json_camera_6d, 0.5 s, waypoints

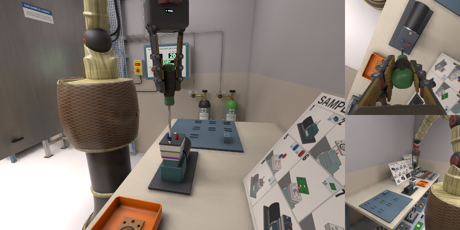R -9 -79 421, 3 96 28, 96 -10 26, 30. Camera 336, -3 -96 -28
{"arm": {"position": [-0.009, -0.079, 0.421], "rotation": [-0.278, -0.260, 0.925, 0.960, -0.104, 0.259], "gripper": 0.030}}

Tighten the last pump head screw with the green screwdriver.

{"arm": {"position": [-0.012, -0.076, 0.424], "rotation": [0.713, -0.214, 0.667, 0.700, 0.187, -0.689], "gripper": 0.000}}
